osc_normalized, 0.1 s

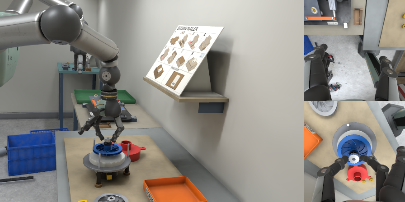R 493 -237 171, 1 -1 -100, -85 52 -1, 30, tips 0 -25 145, 23 100 131, 0 23 147, -23 100 131. L 398 392 323, 0 0 -100, 0 -100 0, 126, tips 0 76 145, 23 -74 147, 0 -74 147, -23 -74 147. Base. Camera 372 -1280 572, 25 94 -23, 97 -24 8

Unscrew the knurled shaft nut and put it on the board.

[0.000, 0.000, 0.000, 0.005, 0.002, -0.349, 0.52, 0.000, 0.000, 0.000, 0.000, 0.000, 0.000, 0.000, 0.000, 0.000, 0.000, 0.006, -0.006, 0.000, 0.000, 0.000, 0.000, 0.000, 0.000, -1.00, 0.000, 0.000, 0.000, 0.000, 0.000, 0.000, 0.000, 0.000, 0.000, 0.000, 0.000, 0.000, 0.000, 0.000, 0.000]
